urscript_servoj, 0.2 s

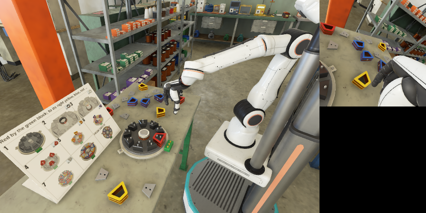R joints -44 -20 129 -59 73 66, 416 189 106, -1 2 -100, 90 -43 -2, 46, tips 21 20 176, 21 113 178, 9 62 104, -14 58 89, -31 57 81. Torso joints 353. Base. Camera -13 841 660, 50 -64 -58, -79 -62 0
servoj([-0.7678, -0.3409, 2.2512, -1.0235, 1.2705, 1.1489])
rq_move(169)
set_thumb([0.021, 0.020, 0.176])
set_index([0.021, 0.113, 0.178])
set_middle([0.009, 0.062, 0.104])
set_ring([-0.014, 0.058, 0.089])
set_little([-0.031, 0.057, 0.081])
set_torso([0.353])
set_base([0.000, 0.000, 0.0000])

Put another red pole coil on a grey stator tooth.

servoj([-0.6469, -0.3180, 2.2522, -1.0796, 1.3459, 1.2246])
set_index([0.021, 0.112, 0.178])
set_middle([0.009, 0.061, 0.106])
set_ring([-0.014, 0.058, 0.092])
set_little([-0.030, 0.057, 0.083])
set_base([0.000, 0.000, -0.0001])
